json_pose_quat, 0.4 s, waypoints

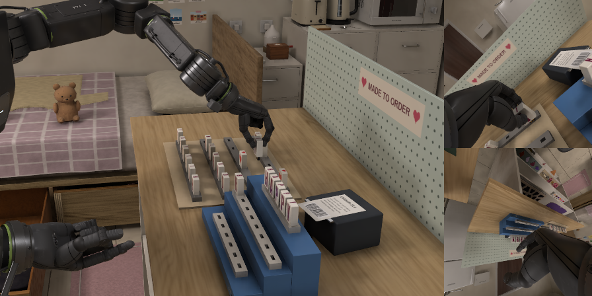R 454 -297 225, 94 22 25, 2 70 -71, 29, tips 12 11 104, 12 68 105, 5 37 62, -9 34 56, -18 33 50. L 611 265 148, 17 5 -98, -94 -28 -18, 10, tips 13 -29 104, 20 -51 105, 5 -51 104, -9 -35 47, -18 -35 43. Base. Camera 650 -930 627, -9 92 -38, 99 10 1
{"right": {"position": [0.454, -0.297, 0.225], "rotation": [0.757, -0.308, 0.528, -0.229], "gripper": 0.029, "thumb": [0.012, 0.011, 0.104], "index": [0.012, 0.068, 0.105], "middle": [0.005, 0.037, 0.062], "ring": [-0.009, 0.034, 0.056], "little": [-0.018, 0.033, 0.050]}, "left": {"position": [0.611, 0.265, 0.148], "rotation": [0.072, -0.800, 0.594, -0.052], "gripper": 0.010, "thumb": [0.013, -0.029, 0.104], "index": [0.020, -0.051, 0.105], "middle": [0.005, -0.051, 0.104], "ring": [-0.009, -0.035, 0.047], "little": [-0.018, -0.035, 0.043]}, "base": [0.000, 0.000, 0.000]}

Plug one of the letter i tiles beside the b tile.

{"right": {"position": [0.453, -0.297, 0.225], "index": [0.013, 0.068, 0.105], "ring": [-0.009, 0.034, 0.055]}, "left": {"position": [0.594, 0.157, 0.162], "rotation": [0.062, -0.803, 0.591, -0.047], "gripper": 0.000, "thumb": [0.014, -0.040, 0.100], "index": [0.019, -0.046, 0.103], "middle": [0.005, -0.047, 0.103]}}
